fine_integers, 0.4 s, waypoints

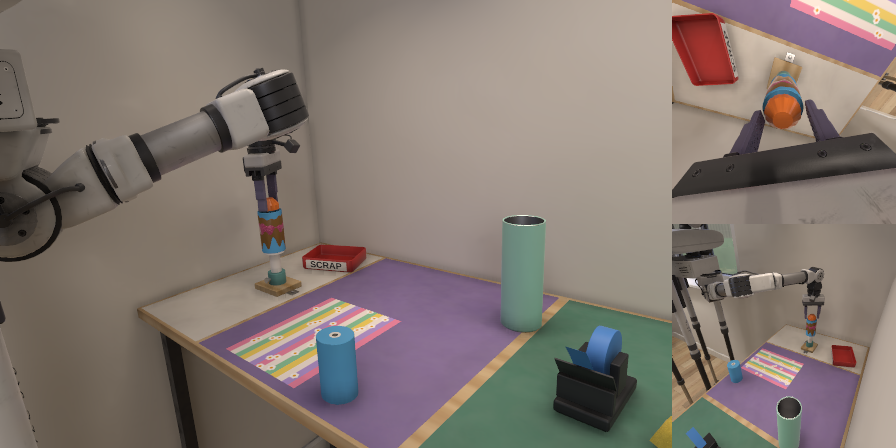R 798 78 1018, 0 0 -100, -95 -30 0, 58. Base. Camera -19 -624 1232, 82 52 -25, 52 -85 -7
79802,7770,101827,-25351,18537,-23,5786,0,0,0

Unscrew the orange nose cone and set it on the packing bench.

79801,7820,101869,-21698,22705,-21,5786,-8,-32,-2
